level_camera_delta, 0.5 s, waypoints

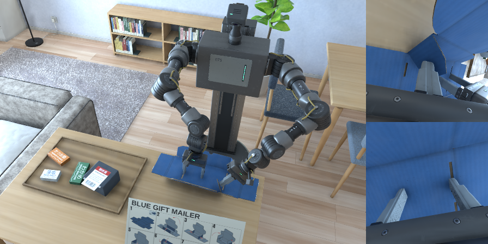R 66 1211 914, -4 99 -14, -95 0 30, 78. L 197 1170 828, -70 70 -13, -71 -66 24, 0. Base. Camera 1227, 1 69 73, 100 -1 0

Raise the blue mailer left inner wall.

R500510502501499500501 L579481493492501480545
